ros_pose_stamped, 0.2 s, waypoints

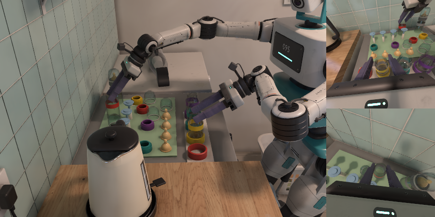R 786 -184 116, 64 5 -77, 8 -100 0, 43. L 488 50 117, 85 -11 -52, -13 -99 0, 58. Base. Camera 738 1024 679, -12 -87 -47, -99 16 -4
right_pose: {position: {x: 0.7856, y: -0.1837, z: 0.1162}, orientation: {x: -0.940, y: -0.039, z: -0.339, w: 0.012}}
right_gripper: {position: 0.0431}
left_pose: {position: {x: 0.4875, y: 0.0505, z: 0.1168}, orientation: {x: 0.869, y: -0.057, z: 0.490, w: 0.033}}
left_gripper: {position: 0.0578}
base: {forward: 0.0000, left: 0.0000, turn_left: 0.000}

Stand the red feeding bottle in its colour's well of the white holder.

right_pose: {position: {x: 0.7856, y: -0.1837, z: 0.1412}, orientation: {x: -0.940, y: -0.038, z: -0.340, w: 0.012}}
right_gripper: {position: 0.0371}
left_pose: {position: {x: 0.4905, y: 0.0634, z: 0.1391}, orientation: {x: 0.875, y: -0.069, z: 0.478, w: 0.037}}
